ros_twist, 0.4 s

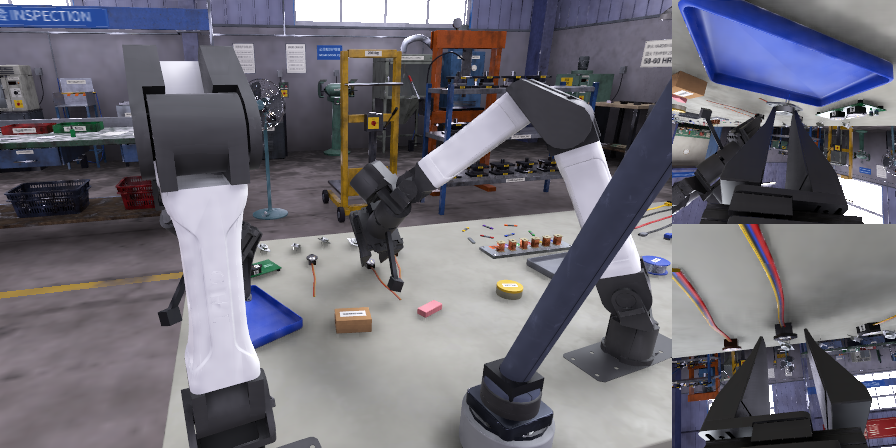R 484 -74 841, 73 -5 -68, 4 100 -4, 42. L 380 233 883, 34 -60 -72, 88 48 2, 18. Camera -290 329 1233, 87 -36 -33, -38 -92 -1

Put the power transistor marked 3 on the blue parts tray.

right_twist: {linear: {x: -0.015, y: -0.011, z: 0.017}, angular: {x: -0.04, y: 0.05, z: 0.00}}
right_gripper: {position: 0.054}
left_twist: {linear: {x: -0.001, y: 0.000, z: -0.022}, angular: {x: 0.00, y: 0.01, z: 0.00}}
left_gripper: {position: 0.013}
